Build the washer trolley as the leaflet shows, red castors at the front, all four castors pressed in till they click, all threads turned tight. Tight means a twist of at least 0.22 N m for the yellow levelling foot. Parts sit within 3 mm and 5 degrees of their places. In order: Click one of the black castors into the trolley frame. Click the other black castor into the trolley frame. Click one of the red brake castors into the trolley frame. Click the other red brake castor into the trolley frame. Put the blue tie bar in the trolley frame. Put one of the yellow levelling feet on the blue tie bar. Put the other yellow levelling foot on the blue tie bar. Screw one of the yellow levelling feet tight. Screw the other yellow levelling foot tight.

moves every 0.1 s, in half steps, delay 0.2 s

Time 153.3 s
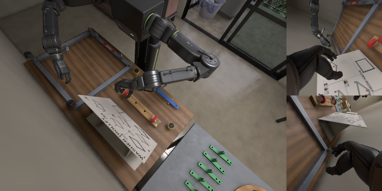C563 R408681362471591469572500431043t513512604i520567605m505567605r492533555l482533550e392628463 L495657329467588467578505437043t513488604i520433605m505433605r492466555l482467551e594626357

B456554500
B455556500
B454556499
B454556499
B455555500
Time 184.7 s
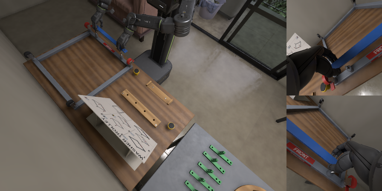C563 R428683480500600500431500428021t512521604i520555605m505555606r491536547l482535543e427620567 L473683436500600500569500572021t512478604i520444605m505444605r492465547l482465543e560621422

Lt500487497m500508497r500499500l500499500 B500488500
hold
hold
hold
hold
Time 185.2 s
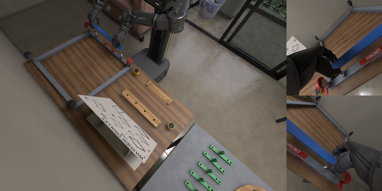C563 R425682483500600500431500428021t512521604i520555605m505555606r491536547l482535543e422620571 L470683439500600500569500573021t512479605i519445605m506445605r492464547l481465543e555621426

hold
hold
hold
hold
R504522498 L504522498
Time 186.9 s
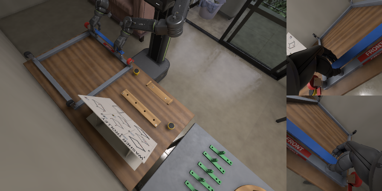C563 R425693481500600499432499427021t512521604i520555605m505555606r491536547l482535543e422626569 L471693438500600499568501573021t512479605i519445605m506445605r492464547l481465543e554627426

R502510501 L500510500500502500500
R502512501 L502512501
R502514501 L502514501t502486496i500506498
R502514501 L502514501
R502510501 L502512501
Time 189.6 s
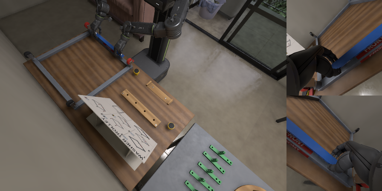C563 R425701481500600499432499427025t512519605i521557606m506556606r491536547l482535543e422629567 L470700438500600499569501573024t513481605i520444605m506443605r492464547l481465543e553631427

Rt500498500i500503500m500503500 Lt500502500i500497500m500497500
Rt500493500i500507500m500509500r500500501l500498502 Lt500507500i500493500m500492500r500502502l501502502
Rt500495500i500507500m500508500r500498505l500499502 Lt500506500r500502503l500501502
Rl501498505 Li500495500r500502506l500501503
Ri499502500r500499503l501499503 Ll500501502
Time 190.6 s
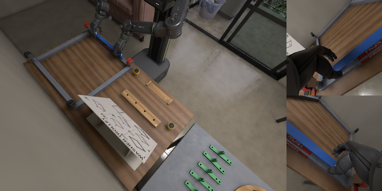C563 R425695481500600499432499427045t512511605i520568605m506569606r492534554l482533548e422627568 L470694438499600499569501573045t513489605i520432606m506432605r492466555l482468549e554629427

R516414508500470500500t500496500l500500501 L544420452500508500500e566454486
R524444511502452501500l500500501 L567448424500514500500
R531472511502438501500 L584472402500516500500
R533490512502430501500l501500501 L594490390501518498500
R534496513500426500500e502490530 L599496386501520498500e619500502
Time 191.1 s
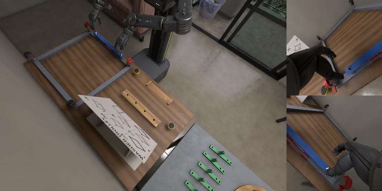C563 R429681483499600499455499411056t513505605i520573605m506574605r492534555l482533549e422620575 L481681425499600499574501567056t513495605i520427605m506426605r492466556l482468550e569620424

R533498515500424500500e503488524 L600498384500520500500e615500507
R535498516500424500500 L600498384500520500500e599500513
R533500515500424500500 L593498391500518500500
R533500515500424500500 L583498404498516499500
R533500515501424498500 L561498430498512499500
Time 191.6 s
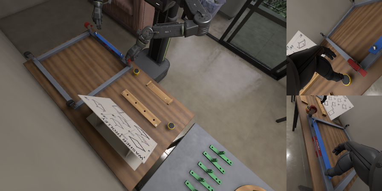C563 R436681486499600499507499400056t513505605i520573605m506574605r492534556l482533550e423618580 L501681401500600500583500556056t513495605i520427605m506426605r492466556l482468550e593620425

R533500515501424498500 L535498461
R533500515501424498500
R535500516500422500500
R535500516500422500500
R535500516500422500500
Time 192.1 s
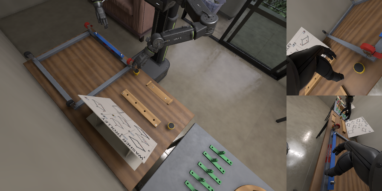C563 R443681488499600499558500419056t513505605i520573605m506574605r492534556l482533550e423621579 L507681394500600499585500553056t513495605i520427605m506426605r492466556l482468550e598621427

R535500516501424498500e499512458
R535500516501424498500e500508452 Le498500499
R532498514500430500500
R528498511500438500500 L502498501
R522500510500454500500
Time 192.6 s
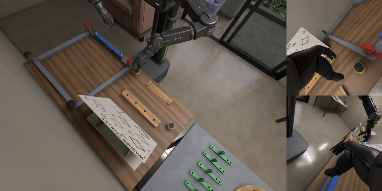C563 R450681491500600499592500460056t513505605i520573605m506574605r492534556l482533550e422623572 L507681394500600499585500553056t513495605i520427605m506426605r492466556l482468550e598621427

R512500508502472501500
hold
hold
R501498503500500500500
hold
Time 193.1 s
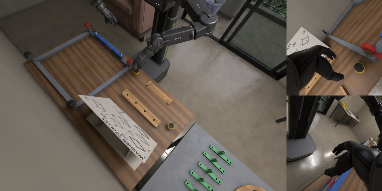C563 R452681492499600500597500476056t513505605i520573605m506574605r492534556l482533550e422624568 L508681394500600499585500553056t513495605i520427605m506426605r492466556l482468550e598621427

hold
hold
L499498504
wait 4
B501502500
B502508500
B505518500
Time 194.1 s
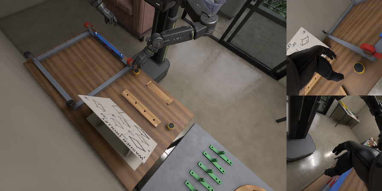C563 R452681492500600500597500476056t513505605i520573605m506574605r492534556l482533550e422624567 L507681394500600499585500553056t513495605i520427605m506426605r492466556l482468550e598621426

B508528500
B511537500
R506500494 B513545501
B516552501
B518558501
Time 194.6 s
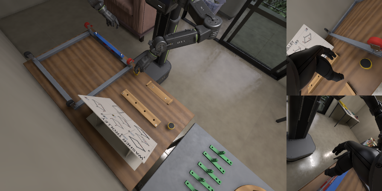C563 R458681481500600500597500476056t513505605i520573605m506574605r492534556l482533550e430624554 L514681383500600499585500553056t513495605i520427605m506426605r492466556l482468550e606621413

B519563500
B519566500
B520568501
B520569501
B520568501
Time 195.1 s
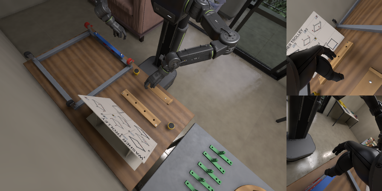C563 R475681452500600500597500476056t513505605i520573605m506574605r492534556l482533550e447624524 L531681354500600499585500553056t513495605i520427605m506426605r492466556l482468550e624621384

B520566500
B519562501
B517557501
B515551501
B513544500
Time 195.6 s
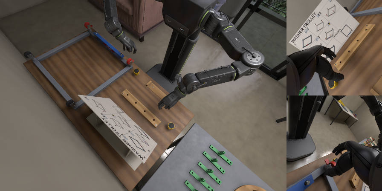C563 R493681421499600500597500476056t513505605i520573605m506574605r492534556l482533550e465624494 L550681324500600499585500553056t513495605i520427605m506426605r492466556l482468550e642621355

B510535500
B508526500
B505517500
hold
hold
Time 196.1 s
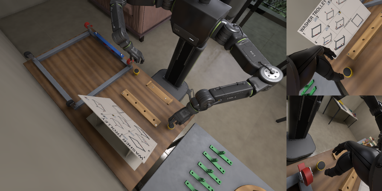C563 R504681404499600500597501476056t513505605i520573605m506574605r492534556l482533550e474624480 L560681306500600499585500553056t513495605i520427605m506426605r492466556l482468550e651621339

hold
hold
hold
hold
hold
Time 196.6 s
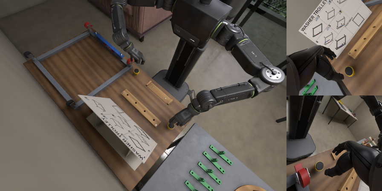C563 R504681404500600500597500476056t513505605i520573605m506574605r492534556l482533550e474624479 L560681306500600499585500553056t513495605i520427605m506426605r492466556l482468550e651621339

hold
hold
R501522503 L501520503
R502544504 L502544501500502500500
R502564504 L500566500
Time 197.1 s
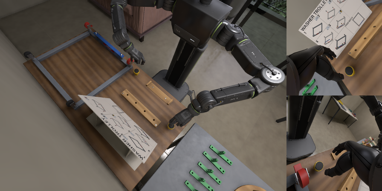C563 R504682404500600500597500476056t513505605i520573605m506574605r492534556l482533550e474625479 L560681306500600499585500553056t513495605i520427605m506426605r492466556l482468550e651621339

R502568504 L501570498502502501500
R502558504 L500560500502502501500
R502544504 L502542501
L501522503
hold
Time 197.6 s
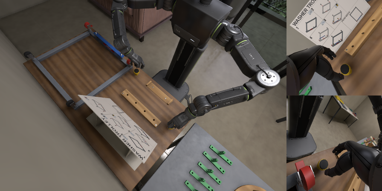C563 R504694404500600500597500476056t513505605i520573605m506574605r492534556l482533550e474631478 L560694306500600500586500552056t513495605i520427605m506426605r492466556l482468550e648626338

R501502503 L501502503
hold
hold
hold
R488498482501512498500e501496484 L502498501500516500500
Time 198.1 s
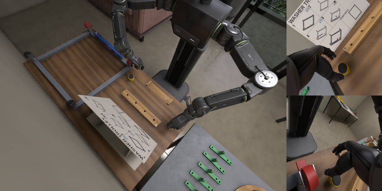C563 R504696404500600500597500476056t513505605i520573605m506574605r492534556l482533550e474631478 L560695306500600500586500552056t513495605i520427605m506426605r492466556l482468550e648626338

R473498461501524498500e502496475 L502498501500534500500
R460498440498534499500e504500462 L502500501498556499500
R457498434498536499500 L502500501497566501500
R464498443498532499500 L500500500499566502500
R474498459500524500500 L500498500499558502500
R485498478499514502500 L501498503499540502500
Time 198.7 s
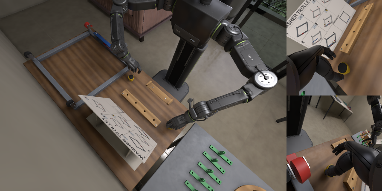C563 R497696394501600500590499457056t513505605i520573605m506574605r492534556l482533550e475631472 L560696306501600500598500519056t513495605i520427605m506426605r492466556l482468550e647628338

R494498491
hold
hold
hold
R501512503 L499512502501500498500
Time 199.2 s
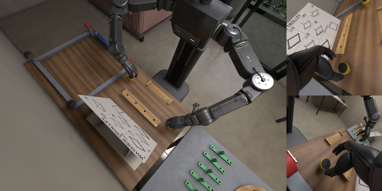C563 R495696390500600500588500452056t513505605i520573605m506574605r492534556l482533550e475632471 L560696306500600499600500502056t513495605i520427605m506426605r492466556l482468550e646630338

R501528503 L499526502
R502544501 L501542503503500499500
R502552501 L501550503
R502548501 L501546503
R501538503t500501500i500497500m500497500e504516486 L501538503t500498500i500502500m500503500
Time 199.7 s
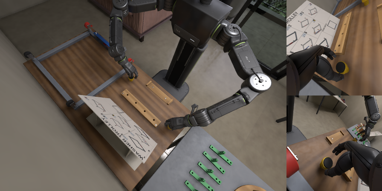C563 R495702390501600500588499452056t513505605i520573605m506574605r492534556l482533550e476635470 L560702306500600501600500502056t513495605i520427605m506426605r492466556l482468550e644632338

R501524503t500503500i500495500m500495500 L501522503t500496500i500505500m500505500
Ri500495500m500495500 L501512503t500496500m500505500e491500499
Rt500503500i500495500m500495500 Lt500496500i500505500m500505500
Rt500503500i500495500m500495500 L502500501t500496500i500505500m500505500
Rt500503500i500495500m500495500 Lt500496500i500505500m500505500
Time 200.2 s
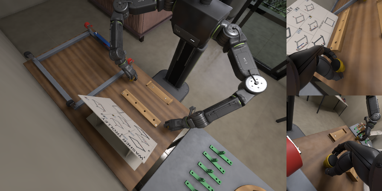C563 R495707390500600500588500452046t513508605i520567605m506567606r492534556l482533550e476637468 L560707306500600501600500502045t513491605i520433605m506433605r492466556l482468550e643634338

Rt500504500i500495500m500494500 Lt500496500i500505500m500505500
Rt500504500i500495500m500494500 Lt500496500i500505500m500505500
Rt500504500i500495500m500494500 Lt500501500i500506500m499500500
Rt500501500i500499500m500499500 Lt500496499i499502499m500502499
Rt500507499i500498500m500497499r500500499 Lt500489498i499503499m500504498r500500498l500499499
